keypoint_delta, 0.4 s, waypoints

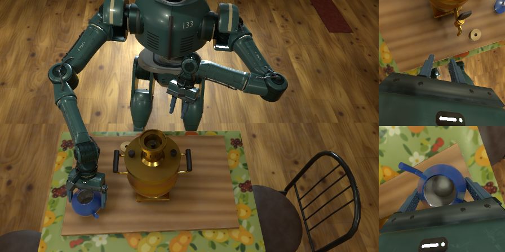R -258 1080 483, -6 92 -38, -99 0 15, 105. L 42 949 801, -16 94 -30, -90 -1 43, 38. Base. Camera 1152, 7 79 61, 100 -9 0

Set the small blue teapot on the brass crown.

R469370565521501541542501461 L500500500 B500500500
